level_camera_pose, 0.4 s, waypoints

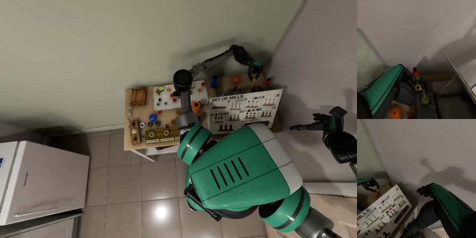R 433 632 217, -32 84 44, 90 13 42, 96, tips 15 -12 123, 21 106 124, 4 106 125, -13 107 122, -28 104 102. L 372 851 576, 15 89 -43, -94 0 -34, 6, tips 15 -31 124, 16 -59 125, 6 -44 68, -10 -41 61, -22 -40 55. Base. Camera 1070, -9 93 36, 100 9 0
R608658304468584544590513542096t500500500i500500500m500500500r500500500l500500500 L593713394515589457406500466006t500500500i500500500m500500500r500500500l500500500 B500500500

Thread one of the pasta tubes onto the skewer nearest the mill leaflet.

L595713391515589457406500466000t502492498i501507498m500500497r500499497l501499498
